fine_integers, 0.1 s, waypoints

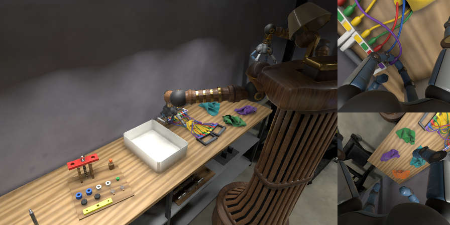R 570 -152 527, 0 0 -100, 88 47 0, 163, tips 0 -148 155, 79 1 179, 0 35 132, -80 0 179. L 608 571 49, 9 -13 -99, -78 -63 1, 163, tips 0 149 155, 12 0 176, 0 -34 132, -17 0 179. Base. Camera -903 1095 1170, 80 -26 -54, -28 -96 5
56990,-15173,52650,16168,26891,17,16290,0,-14799,15482,7942,57,17944,19,3451,13192,-8008,-6,17902,60807,57121,4880,27612,-13183,2155,16317,0,14853,15472,1181,46,17648,7,-3424,13225,-1679,-27,17851,0,0,0

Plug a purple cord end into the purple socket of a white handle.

56964,-15187,52637,16125,26959,-15,16269,0,-14803,15477,8014,139,17933,24,3471,13213,-7974,-13,17902,60427,56966,3551,27027,-14225,1965,16390,0,14840,15485,-399,44,16660,6,-3370,13272,-11,-19,16878,17,-35,-1
